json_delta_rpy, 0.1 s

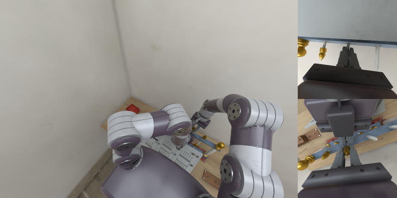R 439 -48 304, -14 3 -99, 22 98 0, 19. L 426 -44 268, 75 -26 -61, 33 94 0, 9. Base. Camera 8 42 971, 55 36 -76, 55 -84 0

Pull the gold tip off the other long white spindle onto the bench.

{"right": {"position": {"x": 0.0, "y": 0.0, "z": 2.6}, "grip": 0.00}, "left": {"position": {"x": -0.4, "y": -0.3, "z": -0.3}, "grip": 0.01}}
